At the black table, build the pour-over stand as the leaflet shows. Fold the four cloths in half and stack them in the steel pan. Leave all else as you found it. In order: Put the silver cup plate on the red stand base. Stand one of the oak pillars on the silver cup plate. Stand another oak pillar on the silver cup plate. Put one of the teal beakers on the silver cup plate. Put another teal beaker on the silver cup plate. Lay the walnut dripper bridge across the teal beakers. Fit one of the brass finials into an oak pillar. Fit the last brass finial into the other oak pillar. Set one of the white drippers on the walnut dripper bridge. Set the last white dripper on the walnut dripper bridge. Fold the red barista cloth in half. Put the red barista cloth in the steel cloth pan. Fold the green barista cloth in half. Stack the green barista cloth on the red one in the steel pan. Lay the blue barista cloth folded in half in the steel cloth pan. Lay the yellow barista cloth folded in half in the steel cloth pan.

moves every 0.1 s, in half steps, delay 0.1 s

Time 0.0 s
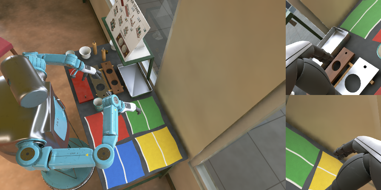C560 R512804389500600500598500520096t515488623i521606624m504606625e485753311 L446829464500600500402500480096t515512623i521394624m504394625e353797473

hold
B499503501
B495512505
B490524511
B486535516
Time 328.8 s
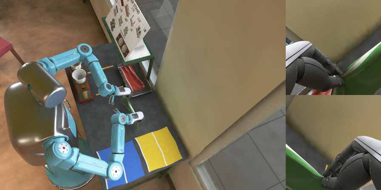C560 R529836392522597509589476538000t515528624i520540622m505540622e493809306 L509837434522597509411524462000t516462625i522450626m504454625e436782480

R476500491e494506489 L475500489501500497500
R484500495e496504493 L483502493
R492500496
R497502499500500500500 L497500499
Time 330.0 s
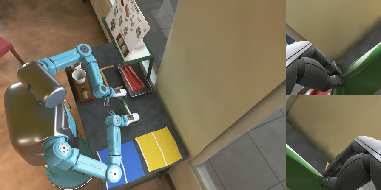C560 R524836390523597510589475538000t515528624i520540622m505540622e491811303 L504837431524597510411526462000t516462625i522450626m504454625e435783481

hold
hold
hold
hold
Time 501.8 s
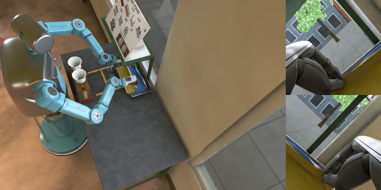C560 R525852474543589518582454534000t516534623i521546624m505544624e459818388 L509852518544588519419548465000t515467624i521454624m507455624e416790542

R529514512 L532514515
R527512512 L531512513
R527512512 L530512514
R527512512 L531512513
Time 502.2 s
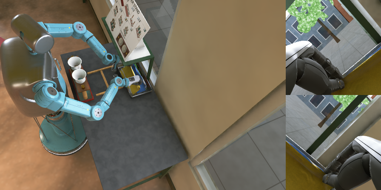C560 R532855477543589518582454534000t516534623i521546624m505544624e460816395 L516855521544588519419548466000t515467624i521454624m507455624e419793536

R529514512 L532512515
R527514512 L531512513
R524512509 L526512510
R520510508 L522510510
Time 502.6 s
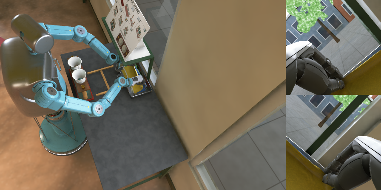C560 R538858480543589518582454534000t516534623i521546624m505544624e461815401 L523858524544588519419548466000t515467624i521454624m507455624e421795530

R514510506 L518508509
R510508505 L513506506
hold
R503500501
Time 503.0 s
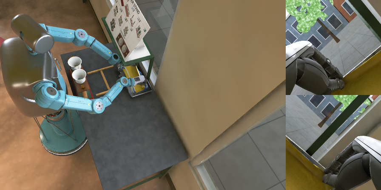C560 R541860481543589518582454534000t516534623i521546624m505544624e461814403 L526859525544588519419548466000t515467624i521454624m507455624e422797526

hold
hold
hold
R495496497 L495496497
R488492495 L488492495e498486520
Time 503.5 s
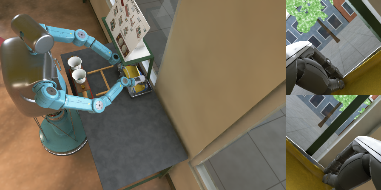C560 R541860481543589518582453534000t516534623i521546624m505544624e461814403 L526859525545587519420548466000t515467624i521454624m507455624e422797526

R483488493 L480488492
R480486490e503502472 L475488489
R477486488 L474486490
R475484489 L471484488
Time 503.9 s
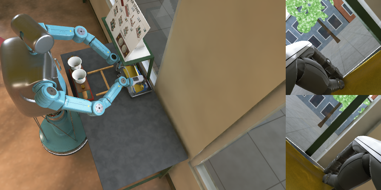C560 R537857479543589518582453534000t516534623i521546624m505544624e461815400 L522857523545587519420549466000t515467624i521454624m507455624e421794531

R474482490 L470482486
R475480489501500497500 L470480486
R475480489 L473480488
R475480489 L473482488501500497500e492486521
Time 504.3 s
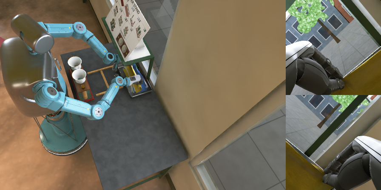C560 R532854477544588519581453534000t516534623i521546624m505544624e460816394 L516853521545587519420549466000t515467624i521454624m507455624e418792538

R477480488 L473482488
R477482488 L471480488
R475480489501500497500 L473480488
R477480488 L475480487
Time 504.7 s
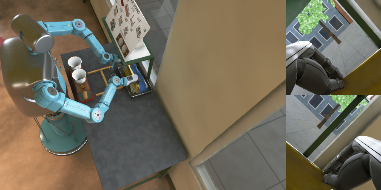C560 R526849474544588519581452534000t516534623i521546624m505544624e459817388 L509848518546587520420550466000t515467624i521454624m507455624e416788543

R479480486 L476480483
R480482483e502496474 L476480483
R481484485499500498500e501496477 L478482484
R484486488501500497500 L481484487
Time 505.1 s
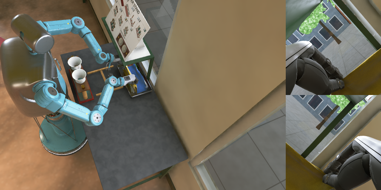C560 R522845472545587519580451534000t516534623i521546624m505544624e459817384 L505845515546587519420550466000t515467624i521454624m507455624e415787545

R487490492 L487488492
R492492494 L490492495e501490502
R497496497
hold
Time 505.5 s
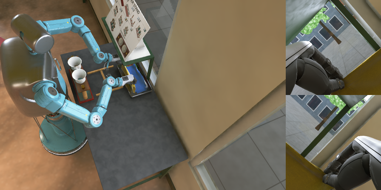C560 R520843470546587520580450533000t516534623i521546624m505544624e459817381 L502842513546587520420550466000t515467624i521454624m507455624e415785546

R500500500
hold
L499500498
hold
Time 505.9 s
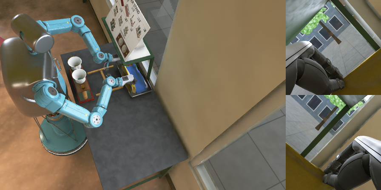C560 R520843470546587520580450534000t516534623i521546624m505544624e459817381 L502842513546587520420550466000t515467624i521454624m507455624e415785546

hold
hold
hold
R497504499 L498504501
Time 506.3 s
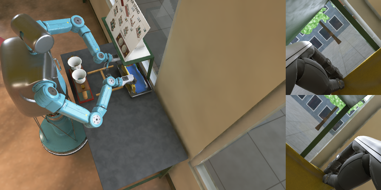C560 R520843470546587520580450534000t516534623i521546624m505544624e459817381 L502842513546587520420550466000t515467624i521454624m507455624e415785546

R497510499498500501500 L497510499
R497516499499500503500 L498516501499500503500
R500520500 L500520500
R505522503 L505520503
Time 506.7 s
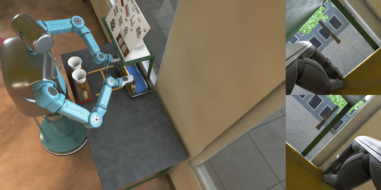C560 R519845470545587519580451534000t516534623i521546624m505544624e458817381 L501845513545587519420549466000t515467624i521454624m507455624e415786546

R512520505 L512520505
R517516507 L517516507
R520514508 L520514508
R520512508 L520514508
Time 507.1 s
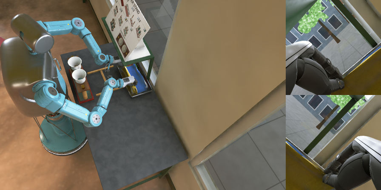C560 R522849471545587519580451534000t516534623i521546624m505544624e458818383 L504848514545587519420549466000t515467624i521454624m507455624e415789544

R520514508498500501500 L520514508
R520514508 L520514510501500502500
R520514508501500502500 L520514508499500503500e509500489
R520512508501500502500 L520514508e509500489
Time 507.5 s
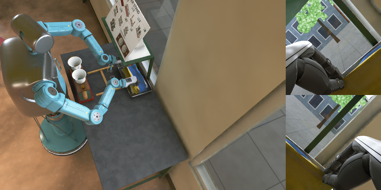C560 R526852473544588518581452534000t516534623i521546624m505544624e458818386 L508852516544588519419548466000t515467624i521454624m507455624e416790542

R519514507 L520512508
R518514509 L520514508
R519514507 L520514508
R520514508 L520514508
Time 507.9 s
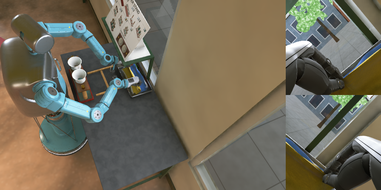C560 R531855475544588519581453534000t516534623i521546624m505544624e459818391 L513855518544588519419547465000t515467624i521454624m507455624e418792538

R520516508 L517516507
R517516507 L518516509
R517514507 L520514508500500500500
R517514507 L519514507
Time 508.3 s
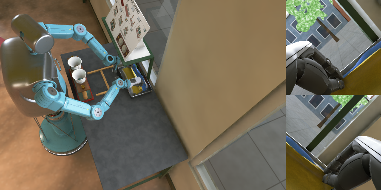C560 R534858476544588519581453534000t516534623i521546624m505544624e459818394 L516858519544588519419547465000t515467624i521454624m507455624e419794536

R517516507 L517516507
R515514508 L517514507
R514512504 L513510508500500500500
R509508503 L509508503
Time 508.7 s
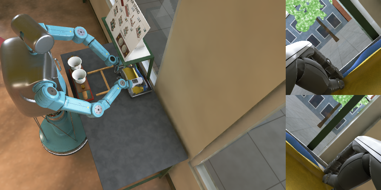C560 R537861478544588519581453534000t516534623i521546624m505544624e459817398 L520861521543588518419547465000t515467624i521454624m507455624e420796531

R507506502 L507508502
hold
hold
hold
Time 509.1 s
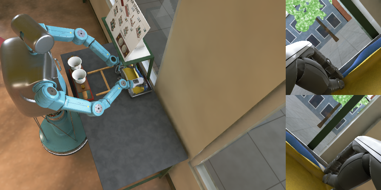C560 R539862478544588519581452534000t516534623i521546624m505544624e459817400 L521862521543588518419547465000t515467624i521454624m507455624e421797529

R503502501 L501500502
R505504503 L503502501
R508504504 L503506501
R510504505 L503508501
R510506505 L503508501
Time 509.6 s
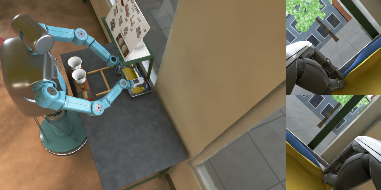C560 R540863478544588519581453534000t516534623i521546624m505544624e459816401 L522862521543588518419547466000t515467624i521454624m507455624e421797528

R509506503 L503510501
R508508504 L503510501
R507510502 L504510501
R505508503 L503508501
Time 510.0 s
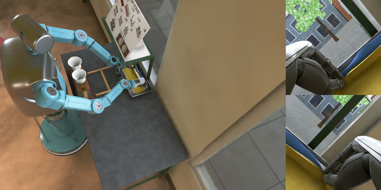C560 R541864479544588519581453534000t516534623i521546624m505544624e459816404 L522864522543588518419547465000t515467624i521454624m507455624e421799526

R504506501 L503506501
hold
hold
R500500500
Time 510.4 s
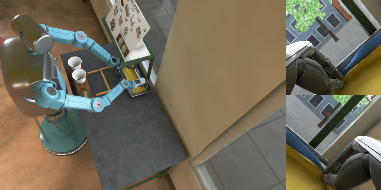C560 R542866479544588519581453534000t516534623i521546624m505544624e459815406 L523866522543588518419547465000t515467624i521454624m507455624e421800524

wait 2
R501500502499500503500t502523491i498485492m500495497 Lt503473489i498515492m498506496
R501498504t501513496i500497498m499504499 Lt501484495i499502498m498497499
R501498502500500500500t500501500i500513502m499514501 Lt500498499i500488501m498486501
Rt499496502i500517502m500514501 Lt500503500i500483502m498486501
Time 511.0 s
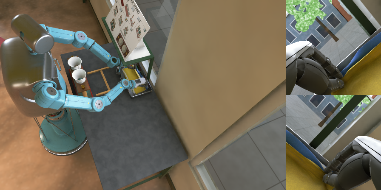C560 R542866480543589518582454534000t516536623i522549625m504547624e459815406 L523866522543588518419547465000t515465624i521452625m506452624e421800525

Rt499493502i499515500m500515502 Lt500506501i501485501m498485501
Rt499495501i500507499m500508501 L503502501i500492500m499492500
R503500501i500501499 L505502503t500502500i500498499m500497500
L505500503i500501500
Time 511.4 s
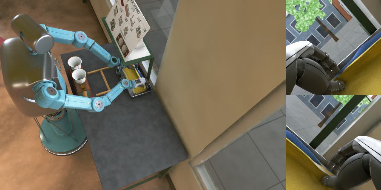C560 R542865480543588518581453534018t515531625i521564625m504563625e459815406 L523866522543588518419547465018t515469624i521436625m504437625e421800524

R503500501 L507500502
R503502503m500499500 L509500503
R505502503 L509502503
R505504503 L508504504t500500501
